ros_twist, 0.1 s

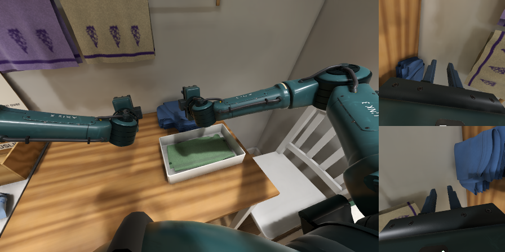R 604 -168 993, 96 -1 -28, -28 0 -96, 27. L 601 46 995, 96 -1 -27, 27 1 96, 27. Base. Head -18 42. Camera 109 -26 1297, 71 -23 -67, -31 -95 0

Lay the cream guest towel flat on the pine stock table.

right_twist: {linear: {x: 0.065, y: 0.064, z: 0.048}, angular: {x: 0.01, y: -0.66, z: -0.01}}
right_gripper: {position: 0.027}
left_twist: {linear: {x: 0.066, y: 0.060, z: 0.047}, angular: {x: 0.03, y: -0.67, z: 0.00}}
left_gripper: {position: 0.027}
cmd_vel: {linear: {x: 0.000, y: 0.000}, angular: {z: 0.00}}
head: {pan: 0.00, tilt: 0.00}
